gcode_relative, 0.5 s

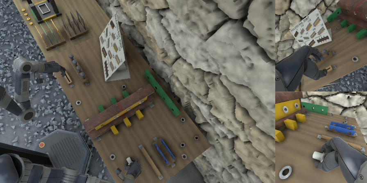R 487 -406 23, 0 50 -87, 100 0 0, 23, tips 15 20 125, 15 73 126, 7 43 74, -10 40 66, -21 39 59. L 382 252 223, 0 0 -100, -100 0 0, 32, tips 15 -23 124, 23 -70 125, 7 -71 125, -10 -40 66, -21 -39 59. Base. Camera 422 -441 1286, 27 30 -91, 83 -56 7

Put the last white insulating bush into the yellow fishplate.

T1 G91 G1 X0.0 Y1.4 Z-1.1 A0.0 B0.0 C0.0 S14.0
T1 M100 (thumb) -0.1 6.5 0.0
T1 M100 (index) 0.0 -5.9 0.0
T2 G91 G1 X0.0 Y0.0 Z0.0 A0.0 B0.0 C0.0 S32.5
